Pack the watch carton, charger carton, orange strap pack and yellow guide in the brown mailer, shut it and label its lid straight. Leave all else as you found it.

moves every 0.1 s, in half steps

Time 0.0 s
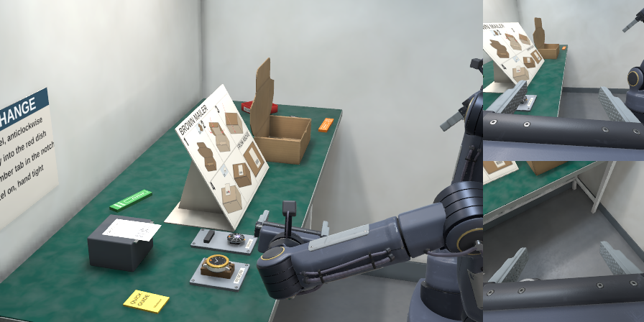C523 R647647646450574546566498575110e635612554 L530658522519510598598510481110e589620453

R502500501 L502498501
R487502502500496500500 L501502485496496499500
R461506503501488503500 L501506462490492499500
R433510504502480505500 L500510434482486498500
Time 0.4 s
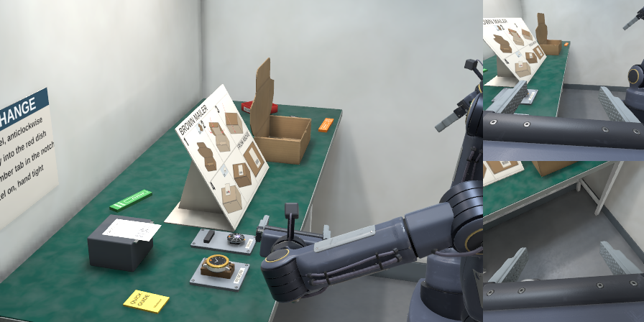C523 R642648646447573543562498579110e635612553 L530659516515515598598508484110e591619452

R413514505502474505500 L501514415476480496500
R403514504501476504500 L501514409477476494500
R399512498501478504500 L499514408477476494500
R400510494501482503500 L497512412477474494500
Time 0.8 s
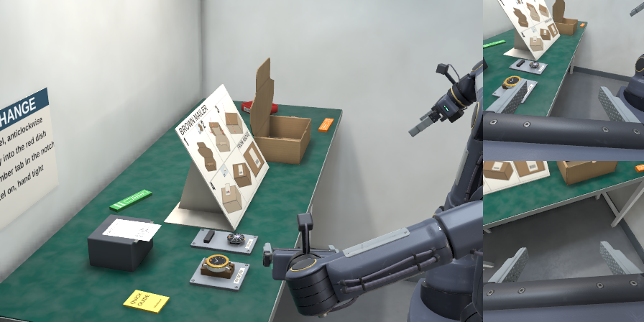C523 R621651646439571534547499588110e637613551 L530662497499531595600502501110e602616450

R399510491500486500500e491504488 L498508416477472494500
R399514491499490502500e487504489 L497504420479472493500
R403518493499492502500 L495500426481472493500
R417518494499494502500 L495500430483470494500
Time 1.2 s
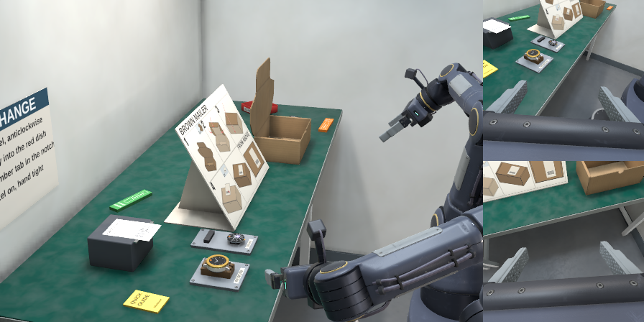C523 R600655644436572529541500591110e636614549 L529663481481545588598498522110e611615449

R436514496 L498498435483468494500
R463508497501498503500 L496498439485466495500
R485504499 L495496443485468495500
L495496447487468493500
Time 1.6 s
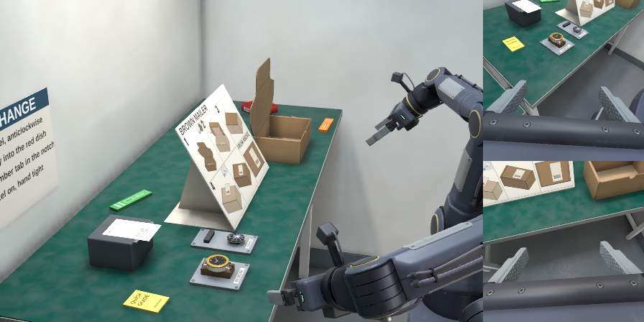C523 R593657643435571528539500592110e635614549 L528662468464555576590498544110e620614450

L495496449487466493500
L496498452487466493500
L497496456489468494500
L497494456489466494500
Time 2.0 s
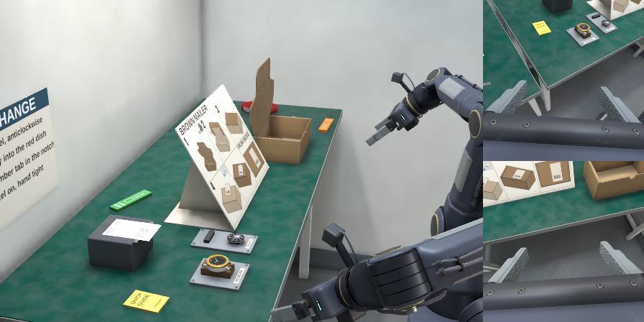C523 R593657643435571528539500592110e636614549 L527662458450562560576497565110e627614451

L496496458490466492500
L497496461490468492500
L498496463489468494500
L499496468491472495500
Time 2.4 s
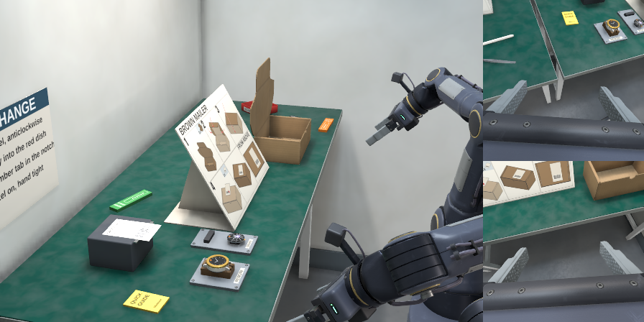C523 R593657643435571528539500592110e636614549 L527661449441569543558499581110e633614452

L499496474495476496500
L499498485497486497500
L501498496498494499500
hold
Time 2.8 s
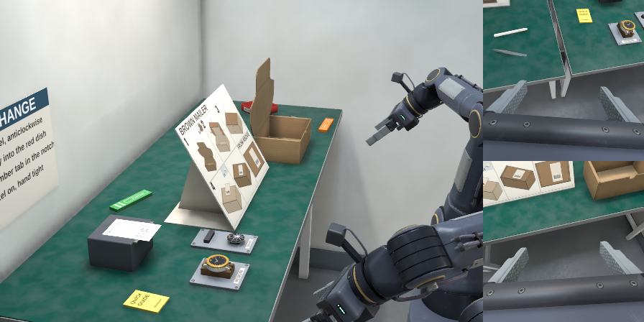C523 R593657643435571528539500592110e636614549 L526661446439571536550500586110e635614453

hold
hold
B500498500
B501494501
B501487502
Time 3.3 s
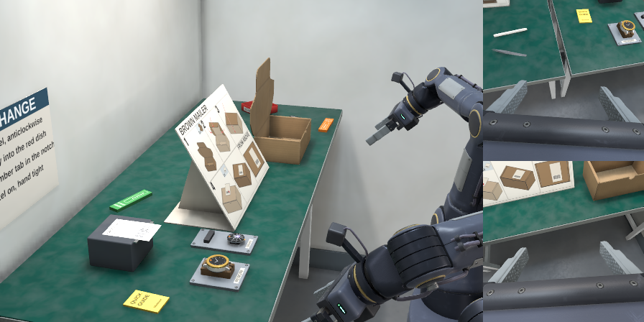C523 R593656644435571528539500592110e636614550 L527661447439570536550500586110e635614454

B502480502
L501498503 B502474503
B503469504
B503462505
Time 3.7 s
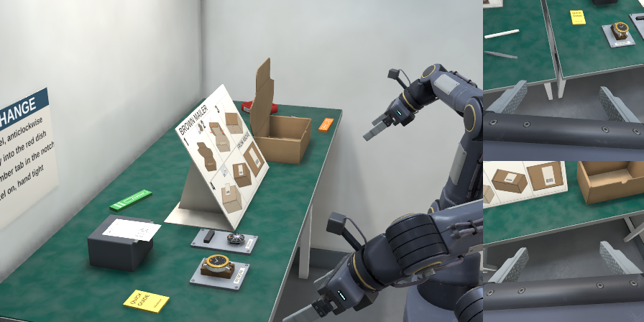C523 R592656654435571527539500592110e636614560 L528661456438570535550500587110e637614464

B504456505
R501500503 B504450506
B505445506
B505441507
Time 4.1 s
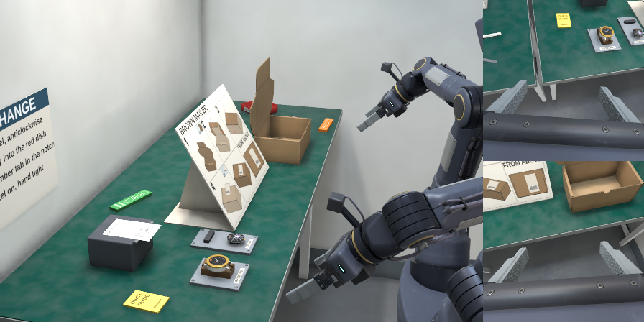C523 R592656673434571526537500593110e637614580 L530661475438570534548500588110e639614484

B505438507
B506435508
B506432508
B506429509
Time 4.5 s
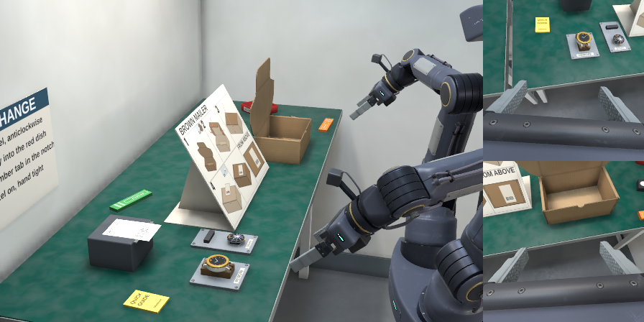C523 R589656699434571525535500594110e637614607 L533661499437570533546500589110e641614512

B507426509
B507427509
B507426509
B506426508
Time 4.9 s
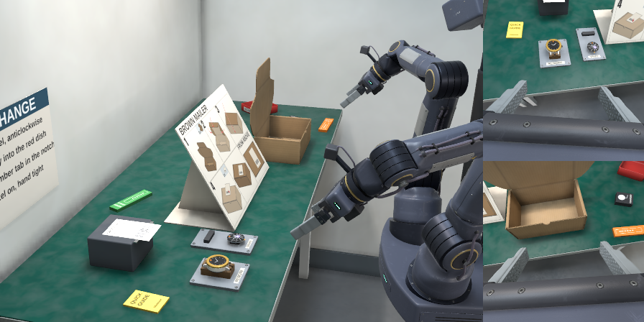C523 R587657729433571523532500595110e636614639 L535661528436570531544500590110e643614543

B507424509
B507426509
B507429509
B506429508
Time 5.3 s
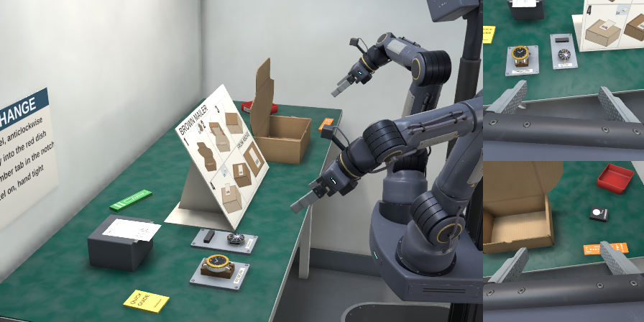C523 R583656759433571521530500595110e635614670 L537661556435570529541500591110e644614574

B506433508
B505436507
B505441507
B505444507
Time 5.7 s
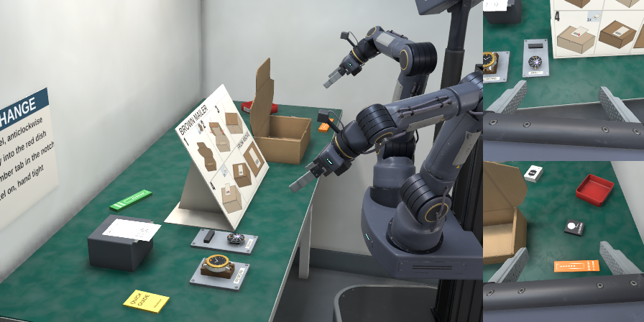C523 R579656785432571520528500596110e633614697 L537661582435570528539500592110e645614602

B505450506
B504455505
B503460505
B502467504
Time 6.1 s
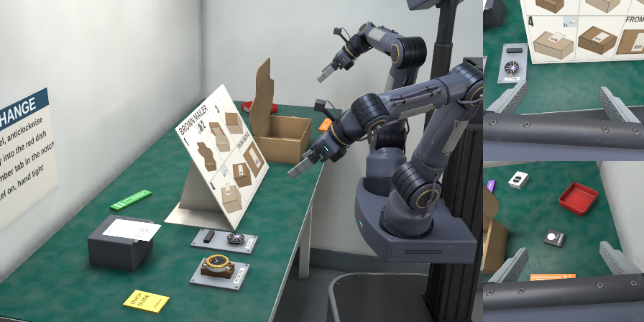C523 R576657804432571518526500597110e631614716 L538661600434571527538500593110e644614621

B502472503
B502478502
B502485502
B501492501
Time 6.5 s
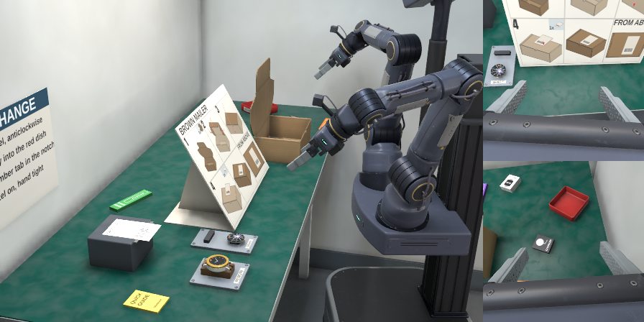C523 R574657813432571518525500597110e630614726 L538661609434571526537500593110e644614631

hold
hold
hold
hold
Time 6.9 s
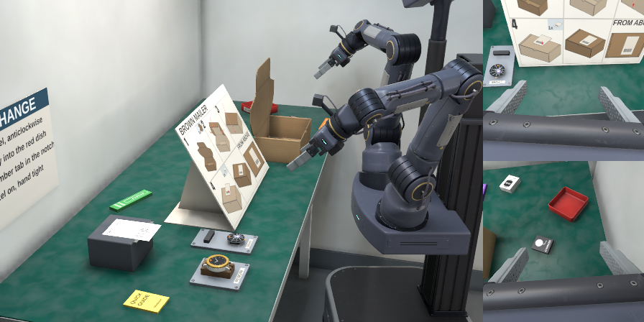C523 R574656813432571518525500597110e630614727 L538661609434570526537500593110e644614632

R477508500499492504487
R449516501495484507500
R422524500495474509500
R409526499494470511500
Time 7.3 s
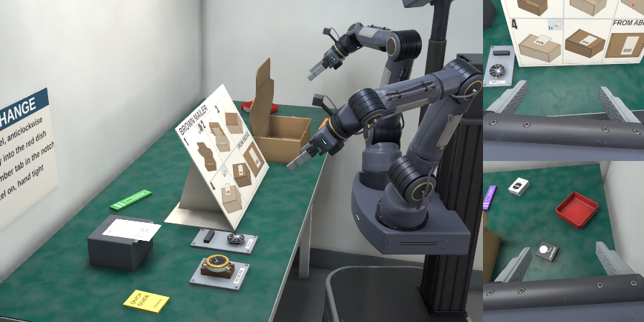C523 R565659813428568509515503599097e632612735 L538661609434570526537500593110e644614632

R401528497493468513500
R398528495493468513500
R395526492494466511500
R399524491495466509500
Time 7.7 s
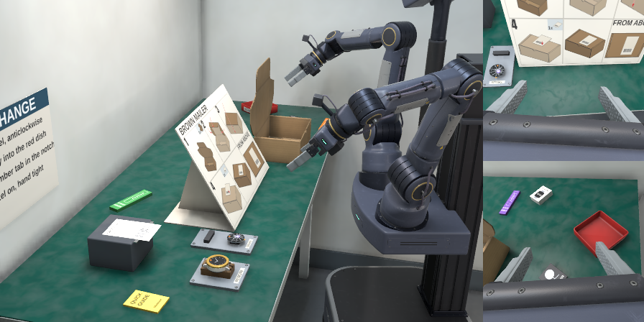C523 R543665812423563487490508599097e633609758 L537661609434570526537500593110e644614632

R398520489495466507500
R399516485497466508500
R400514481498468506500
R400516477499468504500
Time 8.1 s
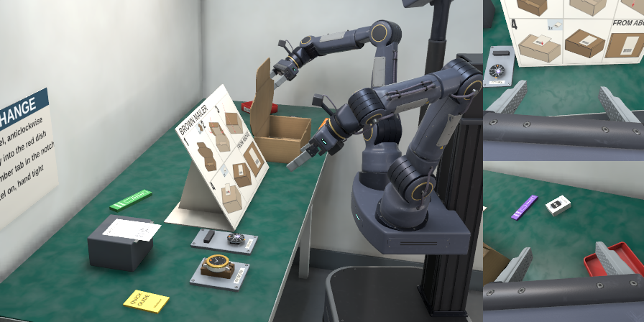C523 R522670808426559467466510593097e627614785 L537661609434570526537500593110e644614632

R401516473502470501500e446558615
R404518470504472499500
R408518465507474498500
R407522456510476497500
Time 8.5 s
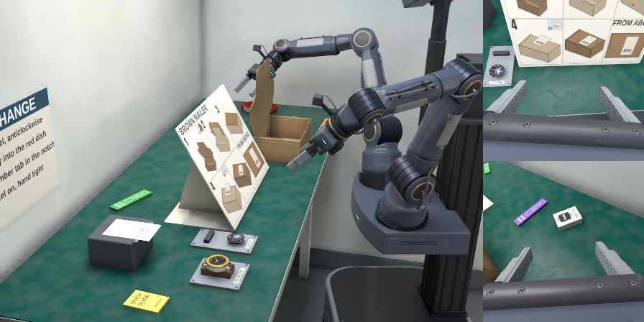C523 R501674801436560453446508584097e612627805 L537661609434570526537500593110e644614632

R414522454512478496500
R416524451515480495500
R416524451515480493500
R419522452515482493500
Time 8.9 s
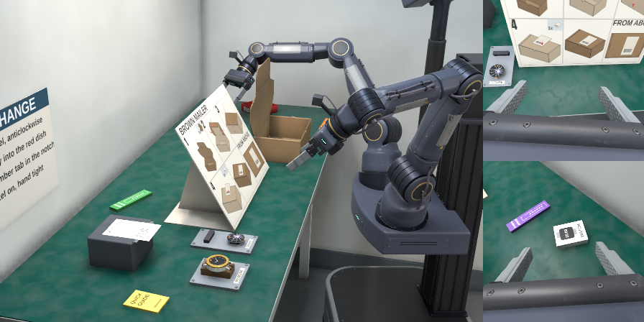C523 R483679791446567450434504575097e592637807 L537661609434571526537500593110e644614632

R432520459512484496500
R453512471510488497500
R477506487
R493500495
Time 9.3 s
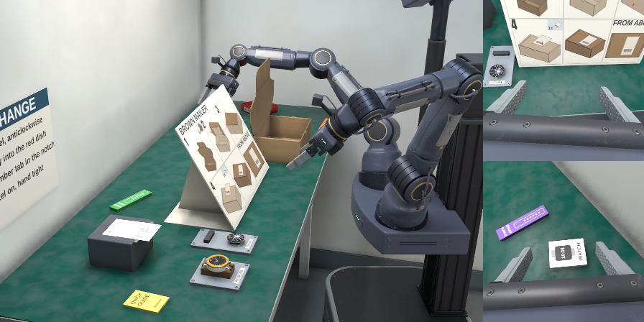C523 R472682784453573450427501569097e577644802 L537661609434571526537500593110e644614632

hold
hold
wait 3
R504496499
hold
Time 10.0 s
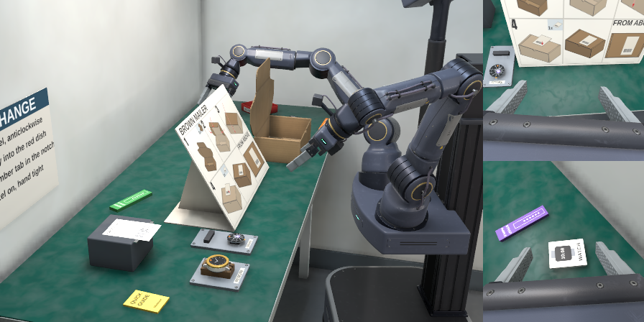C523 R472682784453572450428501569097e577644802 L537661609434571526537500593110e644614632

hold
hold
R492522493502498501500
R484546486502496501500
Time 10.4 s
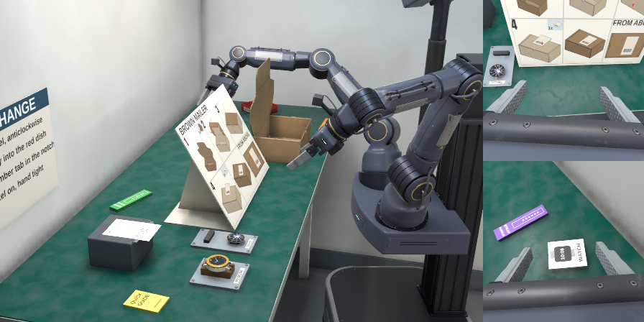C523 R471685783453573450427500568097e577644802 L537661609434570526537500593110e644614632

R481558482500496500500
R486554486
R493550491
R496542494
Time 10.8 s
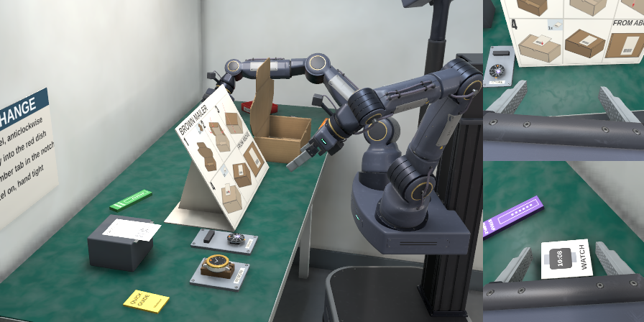C523 R468697781454573449426500567097e573649803 L537661609434571526537500593110e644614632

R499524497
hold
hold
hold
R500498500500500500471
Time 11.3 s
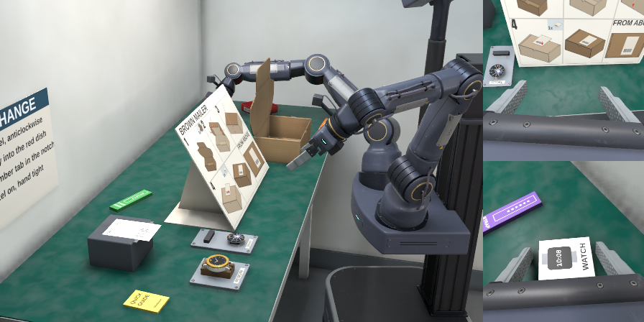C523 R468699781454573449426500568097e573650803 L537661609434571526537500593110e644614632

hold
R503498499
Re502506507
hold
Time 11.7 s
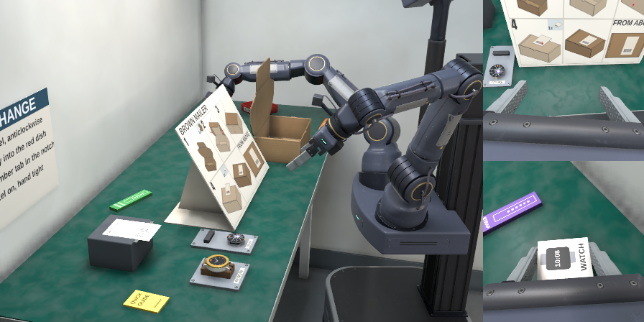C523 R468699780454573449426500567074e573650803 L537661609434571526537500593110e644614632

hold
R502482501
R505456504
R517432506
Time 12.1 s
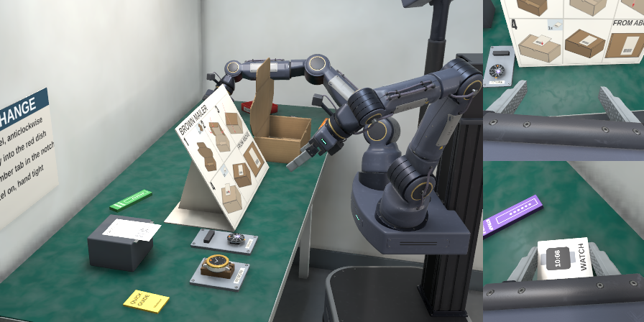C523 R468695781454573449426500568073e573650803 L537661609434571526537500593110e644614632

R533420510501498503500
R557426512505496504500
R583442517507496505500
R600456517509496505500
